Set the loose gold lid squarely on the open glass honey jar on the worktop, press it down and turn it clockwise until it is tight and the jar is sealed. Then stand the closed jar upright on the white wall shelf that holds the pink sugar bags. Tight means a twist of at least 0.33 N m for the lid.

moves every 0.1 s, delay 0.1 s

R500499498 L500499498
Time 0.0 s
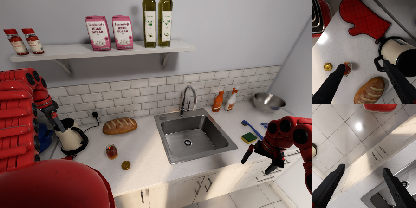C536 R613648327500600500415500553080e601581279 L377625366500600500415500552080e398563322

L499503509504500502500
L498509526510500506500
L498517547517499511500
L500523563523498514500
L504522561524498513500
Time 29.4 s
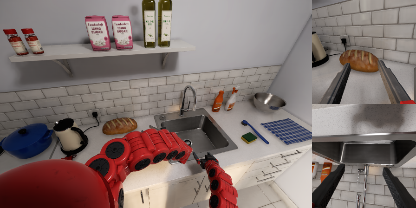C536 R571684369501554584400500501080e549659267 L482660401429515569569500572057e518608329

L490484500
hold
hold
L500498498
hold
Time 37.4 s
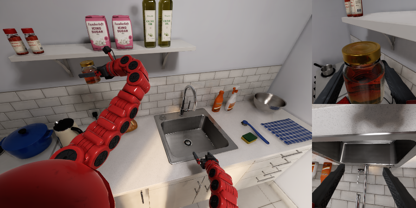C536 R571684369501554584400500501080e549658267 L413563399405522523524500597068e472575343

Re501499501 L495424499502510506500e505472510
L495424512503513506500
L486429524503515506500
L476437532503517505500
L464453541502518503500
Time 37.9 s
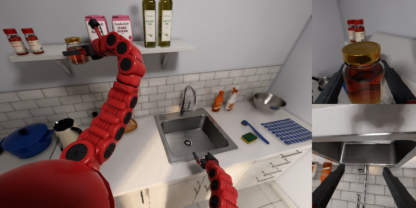C536 R571684369501554584400500501080e549658267 L408537399407516533534500594068e470565346

L457469548501520502500
L456484553500523500500
L459492555500526500500
L466497551501526500500
L472502544501525500500
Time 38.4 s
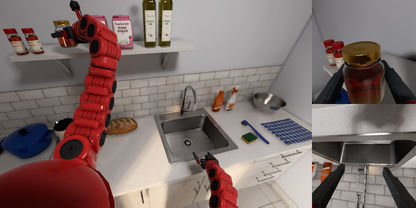C536 R571684369501554584400500501080e549658267 L393526417418515555556501583068e453553347

L479509533502520500500
L485514524501515500500
L492513514501510500500
L497509507
hold
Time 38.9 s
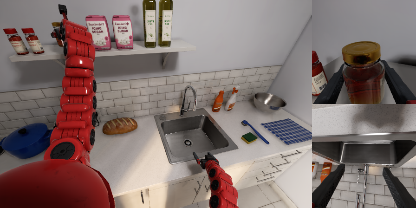C536 R572684369501554584400500501080e550659267 L384529430433514573574501567068e437555346

hold
hold
hold
L501497498
hold
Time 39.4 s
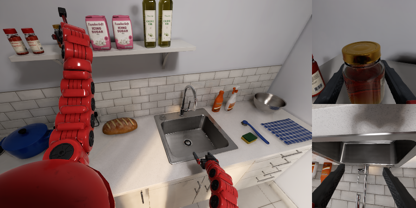C536 R572684369501554584400500501080e550658267 L384530431435514575576501565068e436556346

L502497497
hold
hold
hold
hold
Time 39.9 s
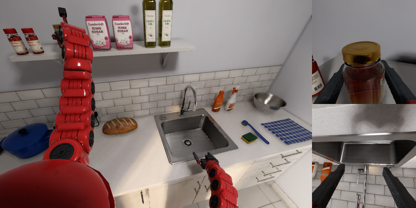C536 R572684369501554584400500501080e550658267 L384530431435514575576500565068e436556346

L501498497
L502500497
L501503497
L501504497
L500505497
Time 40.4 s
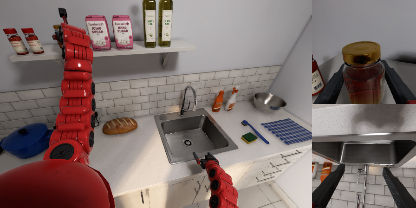C536 R572684369501554584400500501080e550658267 L384531431435514575576500565068e436557346

L501505497
L501506497
L501506497
L501506498
L501497497
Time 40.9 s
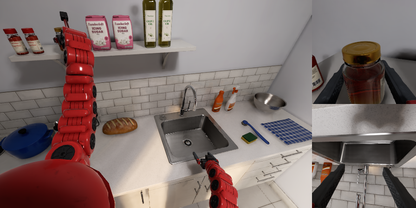C536 R572684369501554584400500501080e550658267 L384534431435513575576500565068e436560346

L501497498
hold
hold
hold
hold
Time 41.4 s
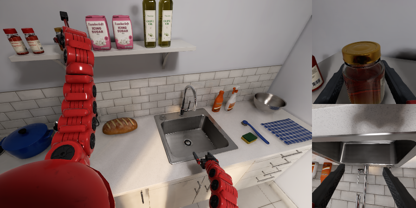C536 R572684369501554584400500501080e550658267 L384534431435514575576500565068e436560346

L500498498501500500513
hold
hold
hold
L503499496
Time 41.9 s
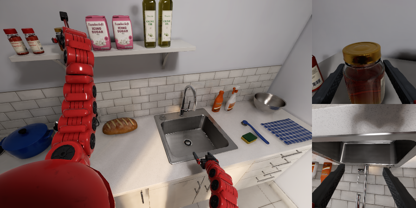C536 R572684369501554584400500501080e549659267 L384533431435513575576500565080e436560346

L510498488
L520498477499500500500
L530498464499499499500
Re501500501 L538497455499498498500e532513491
Re501500500 L542499451498498496500e535508485
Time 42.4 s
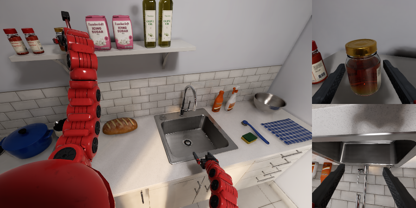C536 R572684369501554584400500501080e550659267 L390533425436514575576500565080e439563345

L541499451498498496500e538504482
L535500455498498495500e534500483
L527502462498499495500e530500487
L517501474e519498492
hold
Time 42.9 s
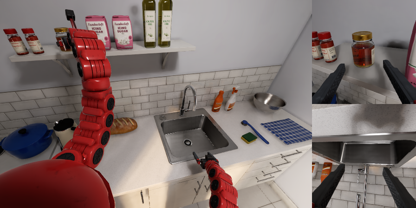C536 R571684369501554584400500501080e550659268 L404533409436517575575497566080e452567340

hold
hold
hold
hold
hold
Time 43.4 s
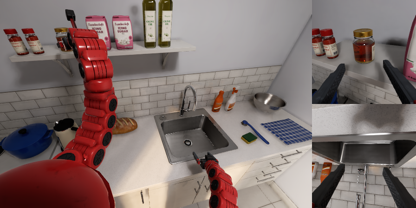C536 R571684369501554584400500501080e550659267 L405534407435519574575497566080e455566339

hold
L501499498
hold
hold
hold
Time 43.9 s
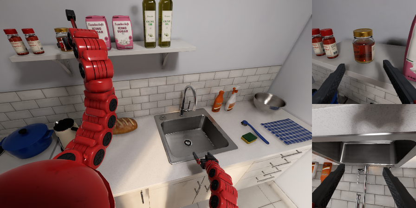C536 R571684369501554584400500501080e550659267 L405534407435519574575497566080e455566339

done
